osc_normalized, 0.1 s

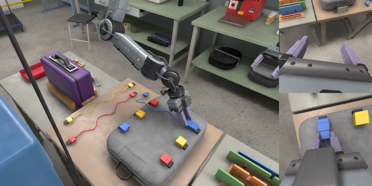R 442 0 119, 32 40 -86, 79 -62 0, 29. L 187 382 220, 46 -60 -66, -85 -50 -13, 94. Base. Camera 981 -167 747, -74 -5 -67, -7 100 0

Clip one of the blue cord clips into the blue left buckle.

[0.007, 0.001, 0.000, 0.000, 0.000, 0.000, 0.07, 0.000, 0.000, 0.000, 0.000, 0.000, 0.000, -1.00, -0.002, -0.002, -0.001]
